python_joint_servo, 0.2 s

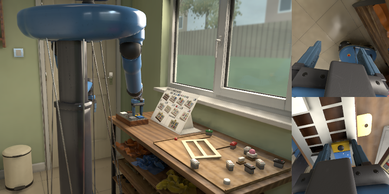R joints -18 40 53 0 -92 -32, 630 -34 63, 0 0 -100, 77 -63 0, 55. L joints 16 20 87 0 -108 -16, 535 350 77, 0 0 -100, 0 -100 0, 94. Torso joints 681. Base. Camera -1073 -730 548, 92 34 -18, 35 -94 2
right.servo_j([-0.319, 0.693, 0.918, 0.004, -1.612, -0.566])
right.gripper.move(0.055)
left.servo_j([0.287, 0.355, 1.526, 0.000, -1.882, -0.287])
left.gripper.move(0.094)
torso.move(0.681)
base.move(0.000, 0.000, 0.000)

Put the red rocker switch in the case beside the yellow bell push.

right.servo_j([-0.310, 0.661, 1.050, 0.002, -1.705, -0.579])
left.servo_j([0.287, 0.354, 1.530, 0.000, -1.883, -0.287])
